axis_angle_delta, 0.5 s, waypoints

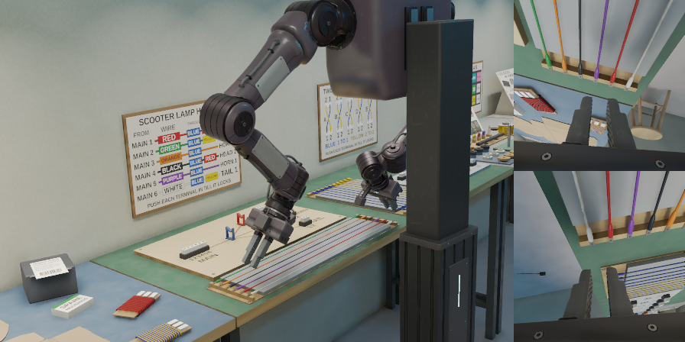R 236 -263 850, 15 -64 -75, 99 10 11, 15. L 189 340 861, 6 62 -78, -97 -16 -19, 15. Base. Camera -939 1242 1442, 75 -62 -24, -65 -76 -5

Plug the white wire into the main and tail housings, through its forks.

right position: -0.5 1.9 -1.7; rotation: -0.64 0.76 0.15 7.3
left position: -3.4 1.2 -2.8; rotation: 0.44 0.89 -0.07 13.4
base: 0.0 0.0 0.0
